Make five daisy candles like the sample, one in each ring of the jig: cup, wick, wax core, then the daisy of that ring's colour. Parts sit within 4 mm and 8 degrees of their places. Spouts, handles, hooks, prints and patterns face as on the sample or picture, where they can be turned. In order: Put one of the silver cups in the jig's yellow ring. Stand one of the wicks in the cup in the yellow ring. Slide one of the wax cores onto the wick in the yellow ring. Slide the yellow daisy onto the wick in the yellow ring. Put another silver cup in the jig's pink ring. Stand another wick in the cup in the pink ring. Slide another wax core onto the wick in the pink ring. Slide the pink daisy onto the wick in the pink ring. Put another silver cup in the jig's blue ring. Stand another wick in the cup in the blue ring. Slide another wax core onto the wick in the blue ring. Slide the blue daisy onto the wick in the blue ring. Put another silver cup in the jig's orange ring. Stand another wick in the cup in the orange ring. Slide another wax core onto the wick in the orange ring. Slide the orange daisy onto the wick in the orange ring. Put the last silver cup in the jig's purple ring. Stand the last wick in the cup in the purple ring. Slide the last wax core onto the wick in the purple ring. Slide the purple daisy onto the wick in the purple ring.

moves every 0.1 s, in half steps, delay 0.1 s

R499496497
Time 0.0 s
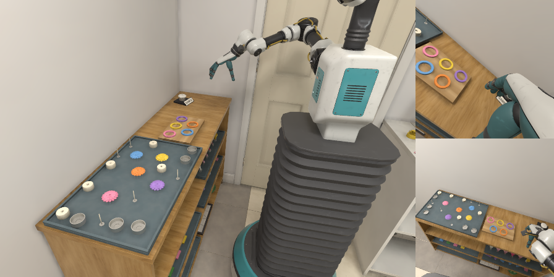C532 R522597563500600500401500516096t515488623i521606624m504606625r487607622l472604602e625535578

Rm500498500
Ri498500500m500481499r500489501l500498501
R499498497i496500500m500456485r500458494l502476507
Ri495500500m502445462r502437467l506446496
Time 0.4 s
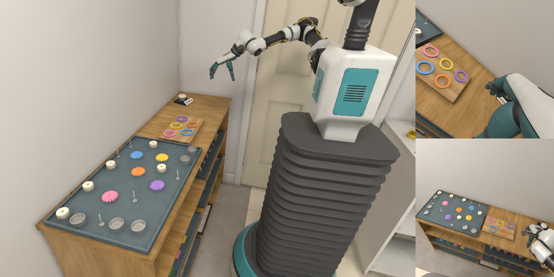C532 R522597563500600500401500516096t515488623i520606624m504594625r487600622l472602603e625535578

Rm502458456r503449447l507439468
Ri498500500m502482469r502476456l505461455
Rr501496479l501489465
Rm500499494l500501483
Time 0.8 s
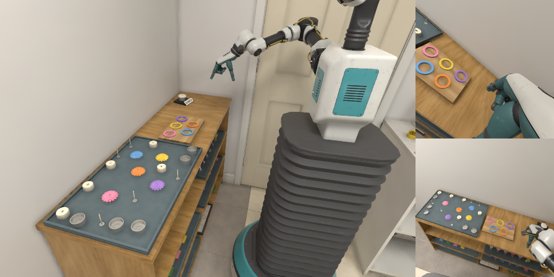C532 R522597563500600500401500516071t515488623i516604624m506544580r490540572l479538570e625535578

Rm500500495r500500498
R499492497r500501496l501500497
R499482497e502490501
R499474497r500500498e502476501
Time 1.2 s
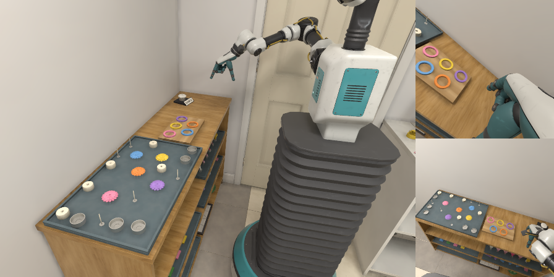C532 R522596563500600500401500516072t515488623i516605624m506544575r490540568l479539560e625535578

R499478497r500500499e502478501
Re501492503
hold
hold
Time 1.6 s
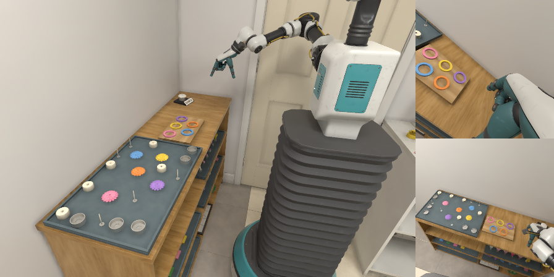C532 R522593563500600500401500516072t515488623i516605624m506544574r490540566l479539560e624530578

R499498497
hold
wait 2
R501498498
R502502501502502501500
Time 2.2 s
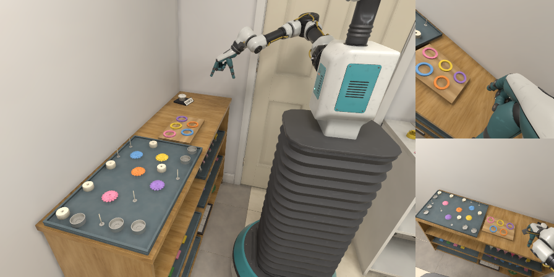C532 R522594563500600500401500516072t515488623i516605624m506544574r490540566l479539560e624530578

R502506505
R504510506504504502500
R504512509504504502500
R504516509505506503500
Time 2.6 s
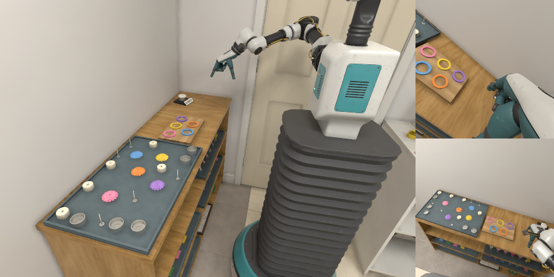C532 R523595564499600501402499518072t515488623i516605624m506544574r490540566l479539560e625535579

R505518512505508503500
R505520512505510503500
R505522512504510504500
R507524513506512505500
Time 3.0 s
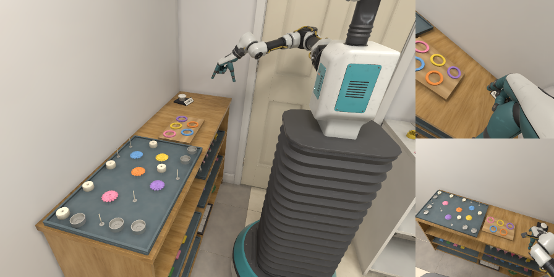C532 R524599567497600504403497523072t515488623i516605624m506544574r490540566l479539560e628546580

R508526511506514505500
R508526511506516505500e507594486
R510526507504518504500e505596480
R511526505504520504500e502602474
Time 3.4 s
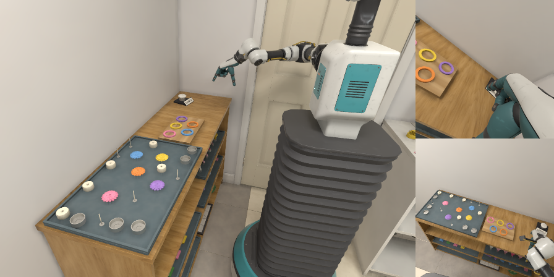C532 R525605570494599508405492532072t515488623i516605624m506544574r490540566l479539560e630566579

R513528505503524504500e499602466
R514530503503526504500e498600459
R516528499503526504500
R519528494501526503500
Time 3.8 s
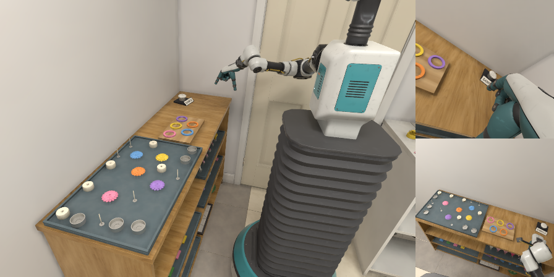C532 R528611572493599511412488546072t515488623i516605624m506544574r490540566l479539560e630587572

R521526490499528502500
R522526487497530501500
R524526483496530500500
R526524480496528500500
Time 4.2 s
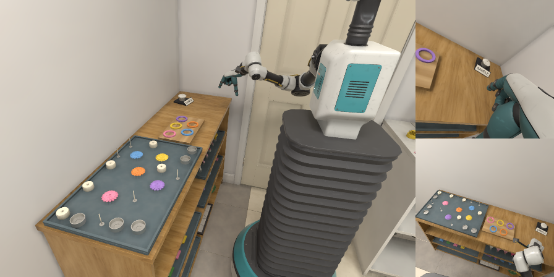C532 R532617571493599511423487562072t515488623i516605624m506544574r490540566l479539560e628605561

R525522477494528499500
R526522475493528496500
R524520474493526496500
R524518474493522496500
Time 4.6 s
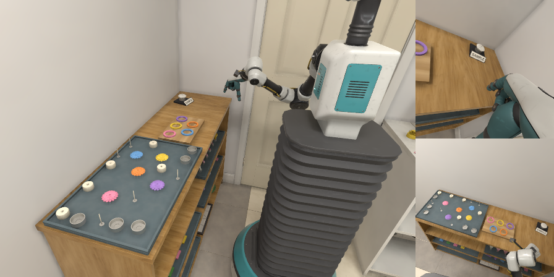C532 R537621567495600508435490575072t515488623i516605624m506544574r490540566l479539560e624618547

R522516473493520496500
R520512474493518496500
R517510475495516497500
R514506480495514497500
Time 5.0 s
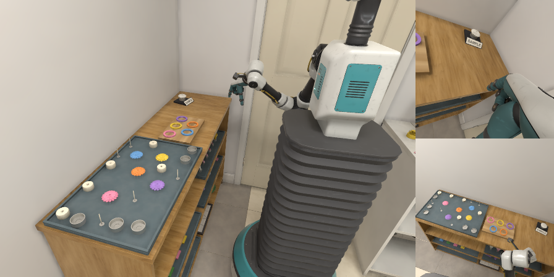C532 R542626562498600504448496585072t515488623i516605624m506544574r490540566l479539560e622625536

R511504483496510498500
R506502487496506498500
hold
hold
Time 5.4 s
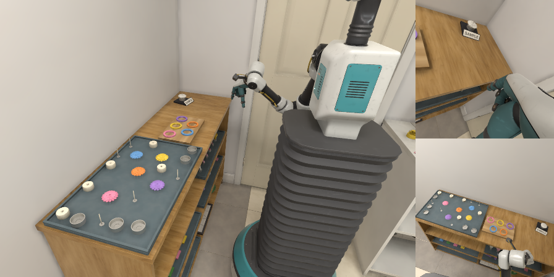C532 R545628558500600500456500590072t515488623i516605624m506544574r490540566l479539560e620628530

R501498498
hold
hold
hold
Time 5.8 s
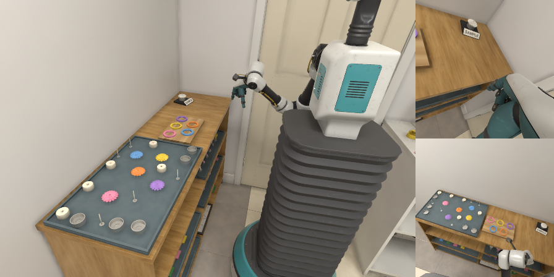C532 R546628558500600500456500590072t515488623i516605624m506544574r490540566l479539560e620628530

hold
R498496495
R498494495
hold
hold
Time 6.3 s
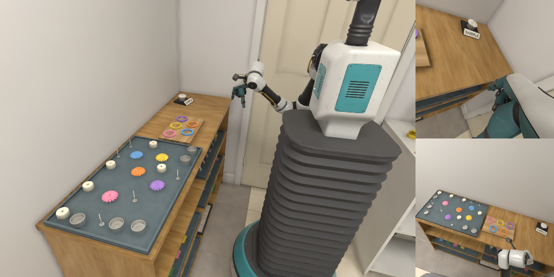C532 R546627558500600500456500590072t515488623i516605624m506544574r490540566l479539560e619628530

hold
B501501500
B503506502
B507514504
B511522506
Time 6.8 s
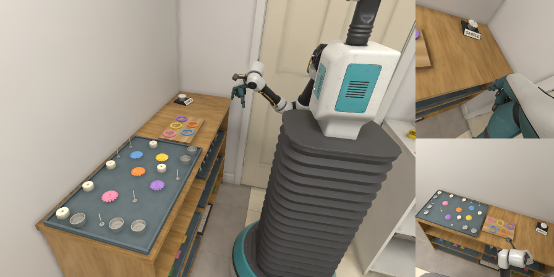C532 R545627557500600499455500589072t515488623i516605624m506544574r490540566l479539560e619628529

R494496490 B516531507
B520538510
B523545512
B525550513
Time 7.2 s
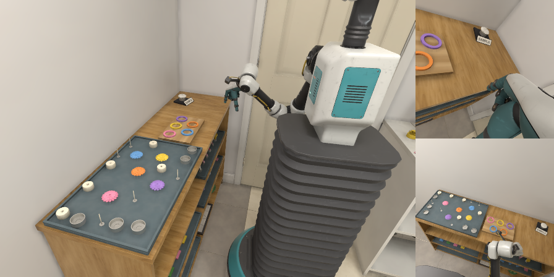C532 R535627545500600499454500589072t515488623i516605624m506544574r490540566l479539560e608629517

B527555514
B529559515
B531562516
B532564517
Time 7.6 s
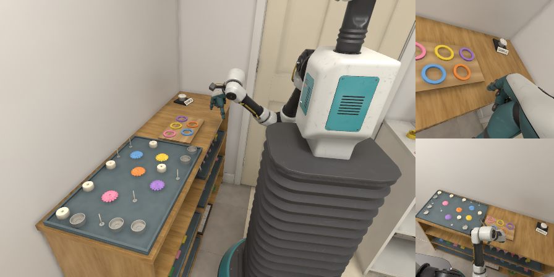C532 R514627517500600500450500586072t515488623i516605624m506544574r490540566l479539560e591628496

B532564517
B532563517
B532562516
B530559515
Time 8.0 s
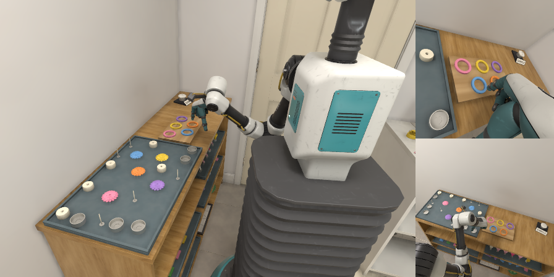C532 R493627486500600500445500584072t515488623i516605624m506544574r490540566l479539560e572628470

B528556514
B525551513
B522545512
B519538510
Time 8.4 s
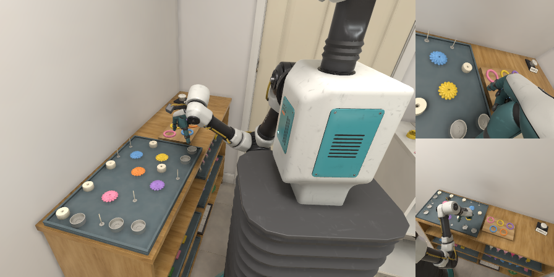C532 R476627460500600500442500581072t515488623i516605624m506544574r490540566l479539560e556628447

B516530508
B512523506
B508515504
hold
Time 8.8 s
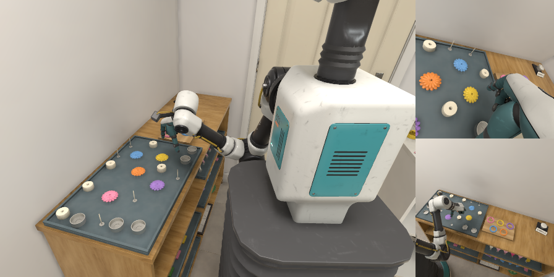C532 R468627446500600500440500580072t515488623i516605624m506544574r490540566l479539560e547628434

hold
hold
hold
hold
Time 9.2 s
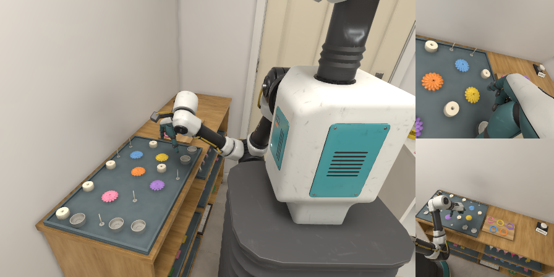C532 R468627446500600499440500580072t515488623i516605624m506544574r490540566l479539560e546628432

hold
hold
hold
hold
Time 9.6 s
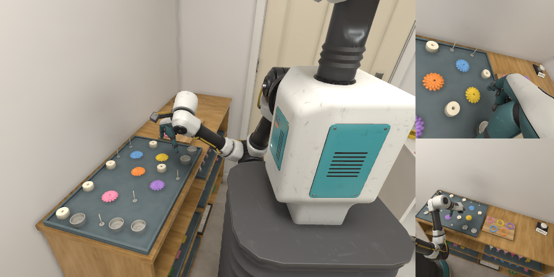C532 R468627445500600500440500580072t515488623i516605624m506544574r490540566l479539560e546628431

R507502504500504500500
R512510511500510500500t500505501i500495501
R523520521502520501500t500512501i500489501
R532528530502526501500t500513501i500487501
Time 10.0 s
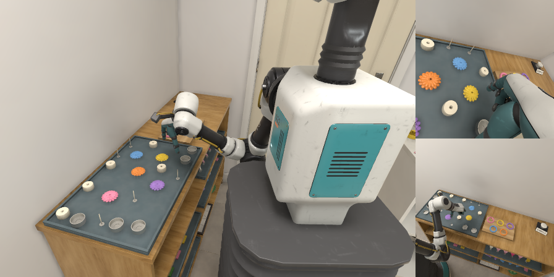C532 R470629447500600500444500583067t515491624i516602625m506544574r490540566l479539560e548628433

R539534538502530501500t500513500i500487500
R540536540502532501500t500512500i500487500
R538536539502534501500t500513500i500488500
R537532534503530499500i500491500m500500499r500500499l500500499
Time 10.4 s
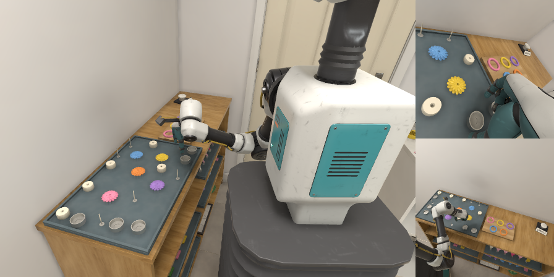C532 R477636456499600501463499593042t515507624i516585625m506544574r490540566l479539560e558623442

R528524525503522499500t500504500i500497500m501500500
R517514515503514499500t500506500i500493500m500500499
R506506505500508500500t501516498i501483498m500500497r500500497l500500498
R502500501t500502500i500497500m499500500r500500501l500500501
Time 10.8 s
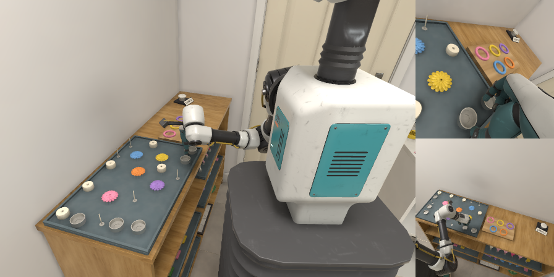C532 R482641461499600502476498597029t515516624i516576625m506544574r490540566l479539559e564619448

Rt500495500i499507500m500500501r500500501l500500501
hold
hold
R497522496
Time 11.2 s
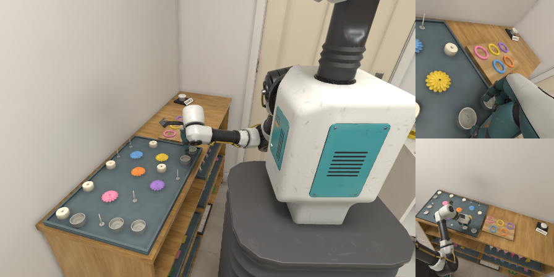C532 R483641461499600502477498597031t515515624i515578625m506544574r490540566l479539560e564618449

R499546497
R499560497
R499554497
R499540497502500501500
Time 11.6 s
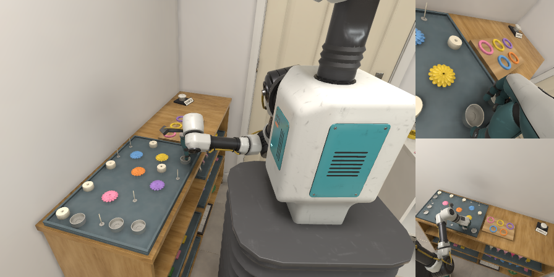C532 R482649461500600502477498597032t515514624i515579625m506544574r490540566l479539560e566622443

R501524498
hold
hold
hold
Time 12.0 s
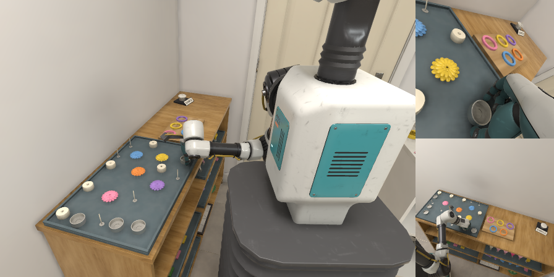C532 R483655461499600502477498597032t515514624i515579625m506544574r490540566l479539560e568624439

hold
Rt500506500i500495500
hold
Ri500495500
R499498497t500504500i500496500
Rt500501500i501499500
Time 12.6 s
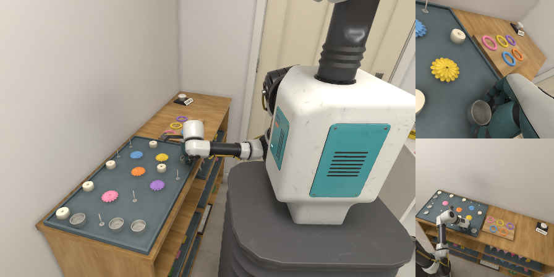C532 R483655461499600502477498597025t515519624i515575625m506544574r490540566l479539560e568624439

Rt500502500i501498500m500500499r500500498l500500499
Rt500503500i500497500m500500498l500500498
Rm500500497r500500498
Rr500501498l501500498
